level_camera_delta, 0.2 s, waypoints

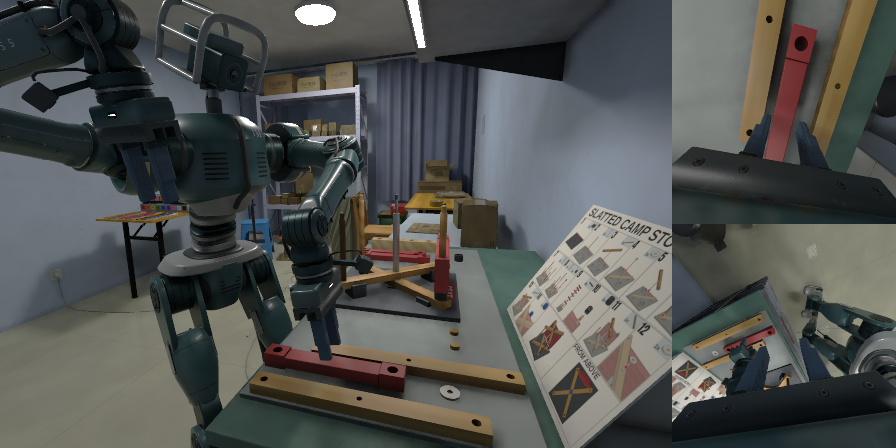R -251 39 454, 8 98 18, -87 -2 49, 43. L -19 312 506, 17 98 -5, -32 0 -95, 36. Base. Camera 375, -1 19 98, 100 3 0

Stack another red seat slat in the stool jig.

L501508500 B500500500
